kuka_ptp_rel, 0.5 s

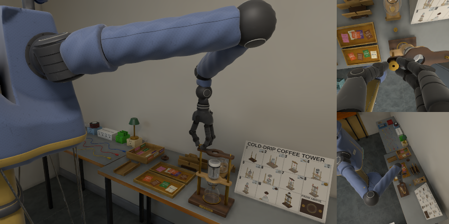R joints 110 54 -125 117 -69 2 -121, 661 -358 312, 1 0 -100, 2 -100 0, 16, tips 0 -21 176, 15 18 178, -15 17 178. Torso joints 900. Base. Camera -183 -968 735, 68 69 -25, 71 -70 2

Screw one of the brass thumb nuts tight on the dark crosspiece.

PTP_REL {A1 -2.41, A2 0.98, A3 3.35, A4 -0.39, A5 -1.88, A6 -0.64, A7 50.96}
GRIP(1.6)
SET_torso({t1 1.1})
